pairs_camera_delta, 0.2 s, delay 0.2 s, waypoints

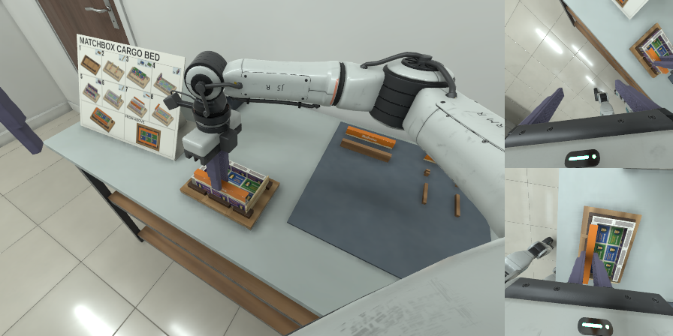R -78 32 559, -2 70 72, 50 -61 61, 17. L -380 -17 315, 0 67 74, 93 -28 25, 128. Base. Head -22 48. Camera 530, 0 -67 -74

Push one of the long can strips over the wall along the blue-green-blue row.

R: position x=+0 y=+5 z=+6 grip=-3 | L: position x=+0 y=+0 z=+0 | base forward=+0 left=+0 turn_left=+0.0 | head pan=-0.1 tilt=+0.0
